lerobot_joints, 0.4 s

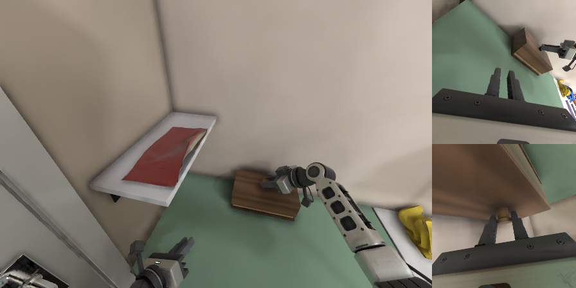R joints 27 21 -11 75 56 -65 -46, 586 -201 119, 50 52 -70, -72 69 0, 29. L joints -29 3 -11 116 40 -25 -15, 371 86 92, 81 -45 -37, -24 -84 49, 15. Torso joints 483. Base. Head 0 34. Camera 129 0 615, 83 0 -56, 0 -100 0
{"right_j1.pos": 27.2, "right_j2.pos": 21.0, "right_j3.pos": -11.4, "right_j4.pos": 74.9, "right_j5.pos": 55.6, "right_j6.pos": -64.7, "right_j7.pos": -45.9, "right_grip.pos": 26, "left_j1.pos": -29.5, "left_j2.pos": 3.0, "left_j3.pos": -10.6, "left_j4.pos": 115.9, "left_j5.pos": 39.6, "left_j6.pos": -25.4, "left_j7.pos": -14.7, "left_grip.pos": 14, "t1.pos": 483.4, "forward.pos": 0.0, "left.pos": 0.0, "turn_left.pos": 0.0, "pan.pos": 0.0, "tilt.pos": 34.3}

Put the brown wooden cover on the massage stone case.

{"right_j1.pos": 27.0, "right_j2.pos": 20.8, "right_j3.pos": -11.4, "right_j4.pos": 74.0, "right_j5.pos": 55.9, "right_j6.pos": -63.9, "right_j7.pos": -46.9, "right_grip.pos": 0, "left_j1.pos": -29.5, "left_j2.pos": 3.0, "left_j3.pos": -10.6, "left_j4.pos": 115.9, "left_j5.pos": 39.6, "left_j6.pos": -25.3, "left_j7.pos": -14.7, "left_grip.pos": 14, "t1.pos": 483.4, "forward.pos": 0.0, "left.pos": 0.0, "turn_left.pos": 0.0, "pan.pos": 0.2, "tilt.pos": 34.3}
